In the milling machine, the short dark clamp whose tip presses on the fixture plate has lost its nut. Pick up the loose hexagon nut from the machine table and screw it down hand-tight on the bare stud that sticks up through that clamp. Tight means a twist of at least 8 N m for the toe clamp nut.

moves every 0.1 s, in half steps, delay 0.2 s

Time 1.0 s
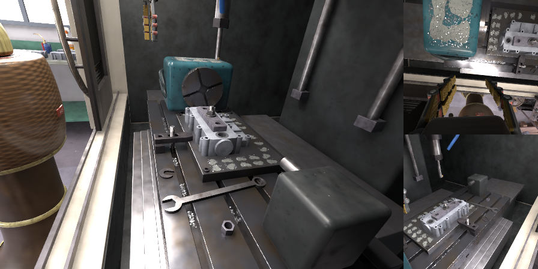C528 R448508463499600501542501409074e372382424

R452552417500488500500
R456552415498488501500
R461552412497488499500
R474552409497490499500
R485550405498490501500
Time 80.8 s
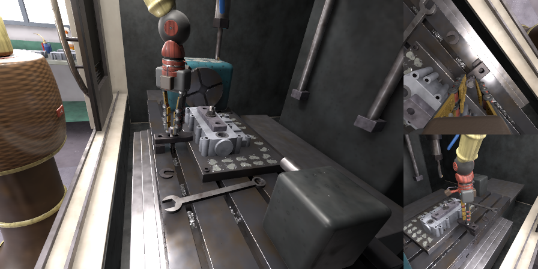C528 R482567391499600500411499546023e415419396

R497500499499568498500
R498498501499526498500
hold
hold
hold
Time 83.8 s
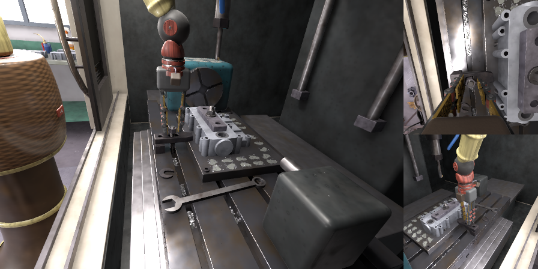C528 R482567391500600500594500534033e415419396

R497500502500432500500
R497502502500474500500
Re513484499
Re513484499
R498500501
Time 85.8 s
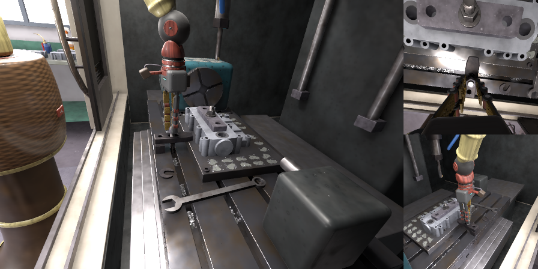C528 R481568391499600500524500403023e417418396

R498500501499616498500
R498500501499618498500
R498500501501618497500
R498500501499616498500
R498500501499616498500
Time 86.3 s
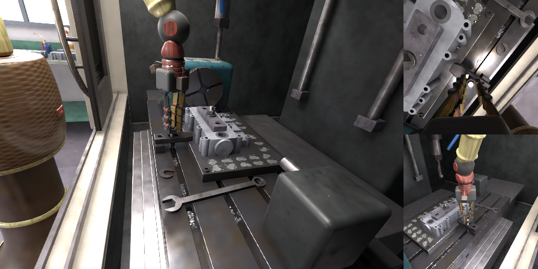C528 R481568391500600500432500427023e416418396

R498500501501616497500
R498500501501616497500
R498500501499618498500
R498500501499618498500
R498500501499616498500
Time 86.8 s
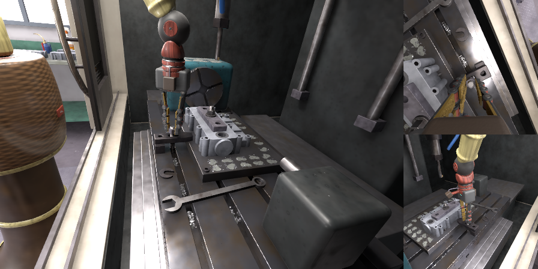C528 R481568391499600500403499526023e416419396

R498500501499608498510
R498500501499568498500
R498500501499524498500
R498500501499504498500
hold
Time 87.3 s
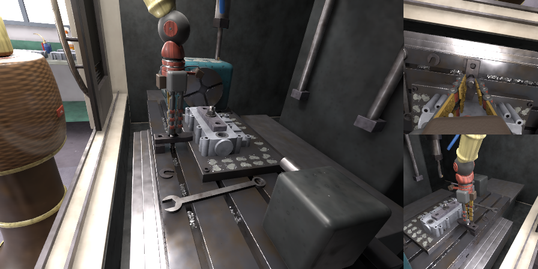C528 R481568391499600500455499590023e416419396

hold
R497500502500492500500
R497500502500452500500
R498502501500408500500
R497502499500388500500
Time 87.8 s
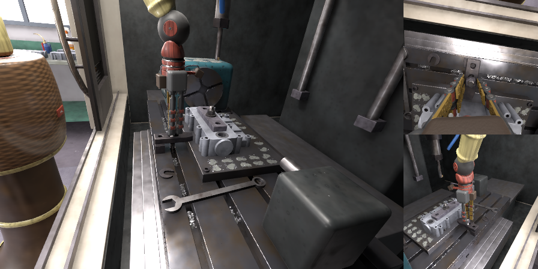C528 R482568391500600500450500587033e416418396

R497502499500384500500
R497500502500384500500
R497500502498384501500
R498500501498384501500
R498502501500384500500
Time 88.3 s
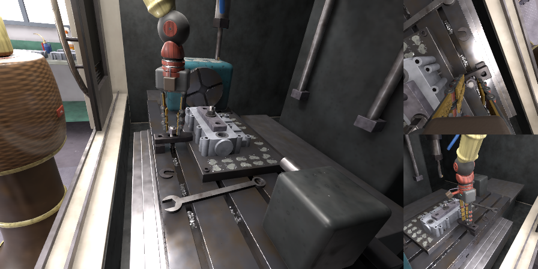C528 R482568391500600500400500500033e416419396

R498500501500384500500
R496500500500384500500
R498500501500384500500
R498502501500384500500
R498500501500384500500
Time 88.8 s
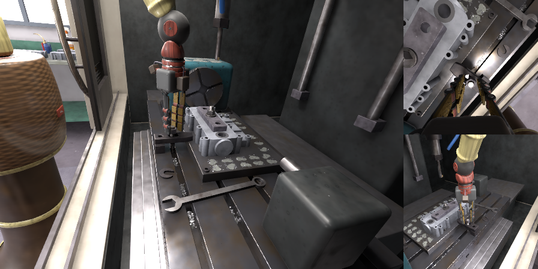C528 R481568391500600500454500411033e416419396

R497500502500384500500
R497500502499384498500
R498502501499384498500
R498500501498382501500
R498500501498384501500
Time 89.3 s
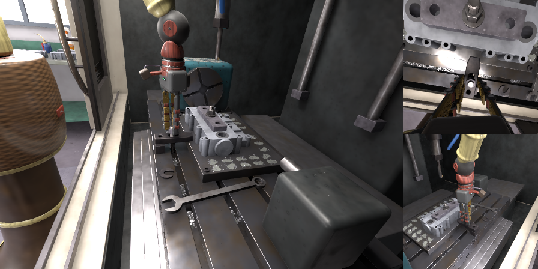C528 R482568391500600501566500425033e416419396

R498502501500384500500
R496502500500384500500
R496500500500384500500
R498500501500384500484
R498500501499384498500
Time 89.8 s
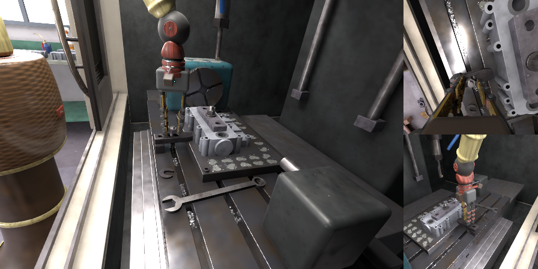C528 R482568391500600500599500513033e416419396

R498500501499392498500
R497500502500432500500
R498500501500476500500
hold
R498500501
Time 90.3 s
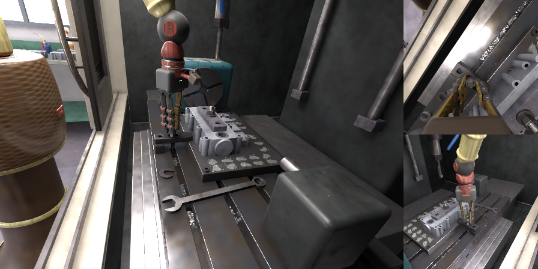C528 R482568391500600500556500583024e416419396

hold
hold
R498500501500548500500
R498500501500596500500
R498500501500616500500
R498500501500616500500
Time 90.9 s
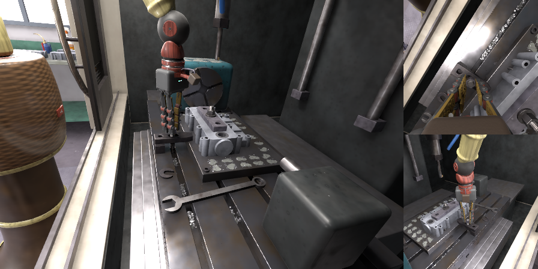C528 R482568391500600500567500575023e416419396

R498500501500616500500
R498500501500616500500
R498500501500618500500
R498500501500618500500
R498500501501616497500
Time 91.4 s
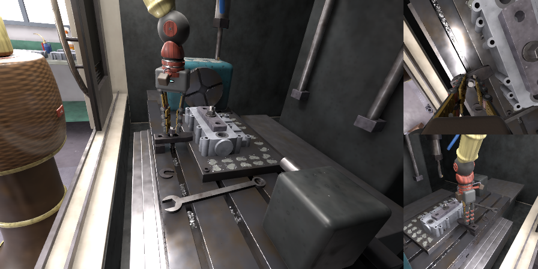C528 R481568391500600500594500466023e416419396

R498500501501616497500
R498500501500616500500
R500500500500616500500
R500500500501616497500
R500500500501618497500
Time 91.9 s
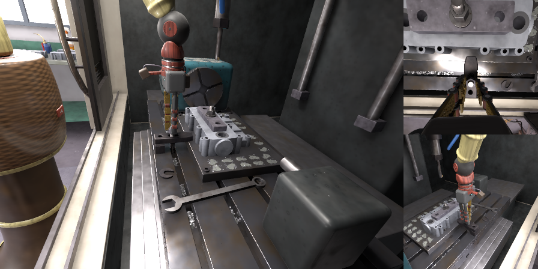C528 R481568391499600500513500401023e416419396

R500500500500618500500
R500500500499616498500
R500500500501616497500
R500500500501616497500
R500500500499616498500
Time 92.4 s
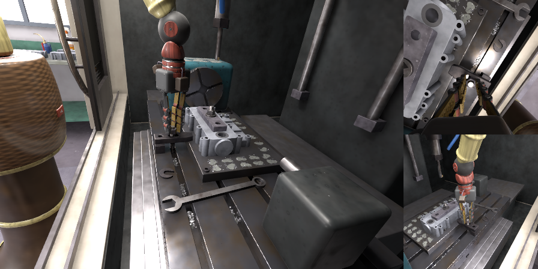C528 R481568391499600500418500443023e416419396

R498500501499618498500
R498500501499618498500
R498500501499616498500
R498500501499616498500
R498500501499608498510
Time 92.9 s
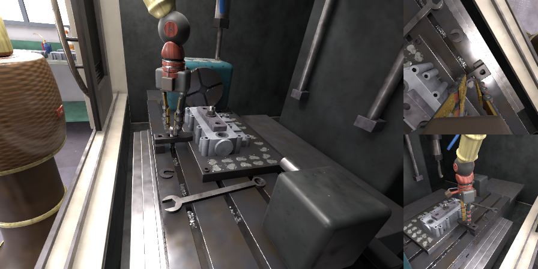C528 R482568391499600500407499537023e416419396

R498500501499568498500
R498500501499526498500
hold
hold
hold
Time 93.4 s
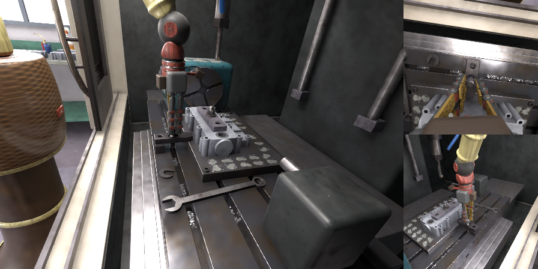C528 R482568391500600500456500590026e416419396

R496502500500490500500
R496502500500450500500
R497502502500408500500
R498502501498388501500
R498500501498384501500
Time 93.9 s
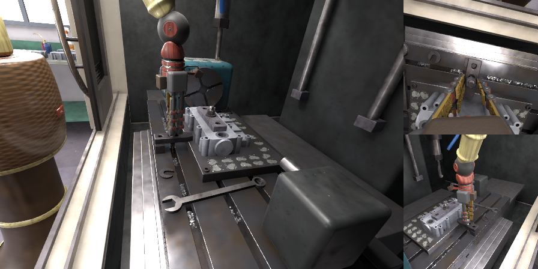C528 R482568391500600500435500576033e416419396

R497500502500384500500
R497500502500384500500
R497500499500384500500
R498500501500384500500
R498502501500384500500
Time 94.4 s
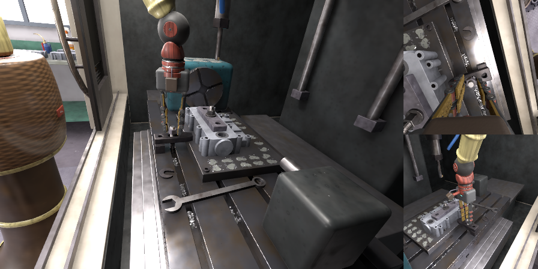C528 R482568391500600500401500489033e416419396

R498502501498384501500
R497500499498384501500
R497500502500384500500
R497500502500384500500
R498500501500384500500
